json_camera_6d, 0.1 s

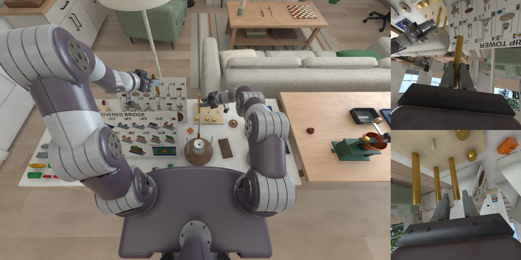R 44 -171 981, -71 5 70, -38 82 -44, 32. L -184 -217 709, 42 -27 87, -84 -48 26, 15. Base. Head 0 62. Camera 1628, 0 -47 -88
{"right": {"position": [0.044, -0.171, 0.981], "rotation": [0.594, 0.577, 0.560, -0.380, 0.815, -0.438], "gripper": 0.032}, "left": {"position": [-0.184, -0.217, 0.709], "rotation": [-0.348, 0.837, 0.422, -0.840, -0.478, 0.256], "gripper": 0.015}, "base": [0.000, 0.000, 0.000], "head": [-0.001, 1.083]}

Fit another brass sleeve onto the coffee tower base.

{"right": {"position": [0.033, -0.162, 1.007], "rotation": [0.594, 0.578, 0.560, -0.380, 0.815, -0.437], "gripper": 0.032}, "left": {"position": [-0.184, -0.217, 0.709], "rotation": [-0.347, 0.837, 0.423, -0.840, -0.478, 0.257], "gripper": 0.009}, "base": [0.000, 0.000, 0.000], "head": [-0.001, 1.083]}
